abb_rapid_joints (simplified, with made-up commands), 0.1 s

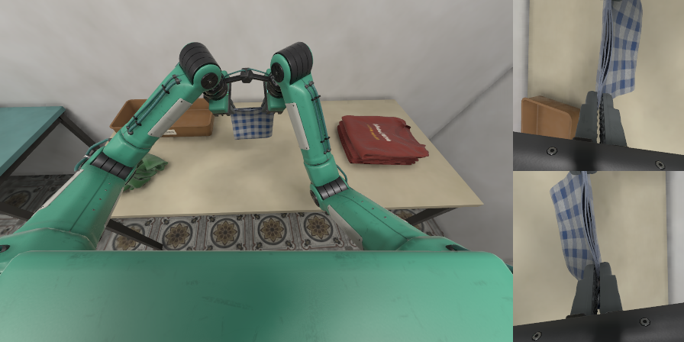R joints 48 -2 -25 106 20 -116 -61, 637 -29 1132, 48 24 -85, 85 9 51, 4. L joints 62 25 -47 110 48 -102 -35, 632 84 1129, 49 -18 -85, -86 3 -50, 4. Torso joints 705. Base. Head 0 55. Camera 127 -2 1485, 57 0 -82, 0 -100 0
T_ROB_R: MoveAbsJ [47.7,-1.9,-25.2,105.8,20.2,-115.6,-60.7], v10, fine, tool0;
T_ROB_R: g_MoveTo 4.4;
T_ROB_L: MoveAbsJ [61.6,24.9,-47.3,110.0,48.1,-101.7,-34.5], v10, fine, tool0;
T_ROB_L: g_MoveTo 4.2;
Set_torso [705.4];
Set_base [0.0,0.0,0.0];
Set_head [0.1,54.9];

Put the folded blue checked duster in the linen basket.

T_ROB_R: MoveAbsJ [47.7,-2.0,-25.3,105.8,20.2,-115.6,-60.7], v300, fine, tool0;
T_ROB_R: g_MoveTo 4.2;
T_ROB_L: MoveAbsJ [61.6,24.9,-47.2,110.0,48.2,-101.7,-34.6], v300, fine, tool0;
Set_base [26.1,38.0,0.1];
